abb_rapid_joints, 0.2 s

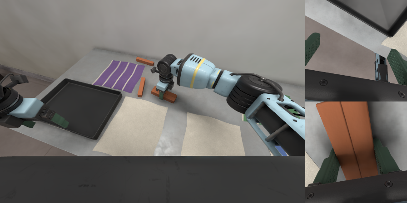R joints 100 12 -87 66 76 -84 -6, 584 -67 812, 0 0 -100, 86 -51 0, 52. L joints 16 107 8 137 100 -76 48, 329 365 965, 0 0 -100, 0 -100 0, 110. Torso joints 416. Base. Head 0 55. Camera 181 0 1312, 57 0 -82, 0 -100 0
T_ROB_R: MoveAbsJ [100.2,12.4,-86.9,65.7,76.3,-83.8,-6.0], vmax, fine, tool0;
T_ROB_R: g_MoveTo 51.5;
T_ROB_L: MoveAbsJ [15.5,107.2,7.5,136.6,100.0,-75.7,48.0], vmax, fine, tool0;
T_ROB_L: g_MoveTo 110.0;
Set_torso [416.1];
Set_base [0.0,0.0,0.0];
Set_head [-0.1,55.0];

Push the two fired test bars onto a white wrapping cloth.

T_ROB_R: MoveAbsJ [100.5,12.6,-86.7,66.1,76.5,-84.1,-5.9], vmax, fine, tool0;
T_ROB_R: g_MoveTo 39.9;
T_ROB_L: MoveAbsJ [15.7,107.2,7.4,136.6,100.0,-75.8,48.0], vmax, fine, tool0;
Set_base [-0.1,0.1,0.0];
Set_head [0.0,55.0];
